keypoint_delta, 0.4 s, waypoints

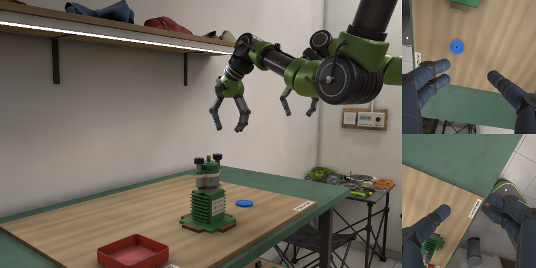R 336 75 1224, 0 100 0, 98 0 -19, 50, tips 0 -34 146, 12 33 147, -12 33 147. L 86 110 1074, 1 100 0, -84 0 55, 50, tips 0 34 146, 12 -33 147, -12 -33 147. Base. Camera 366, 0 12 99, 100 0 0

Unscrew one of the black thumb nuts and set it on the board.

R503501503496499500505500498t500500500i500500500m500500500 L503500503504499497497499502t500500500i500500500m500500500 B495512517
